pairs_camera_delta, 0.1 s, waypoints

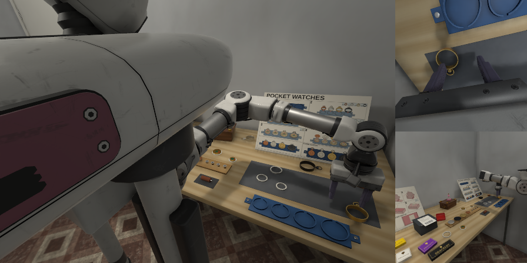R 465 210 567, 11 89 45, -84 -15 51, 64. Base. Camera 548, -11 -89 -45

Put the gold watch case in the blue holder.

position x=+23 y=+3 z=-18 rotation rx=+0.0 ry=+0.1 rz=-0.1 | base forward=+0 left=+0 turn_left=+0.0
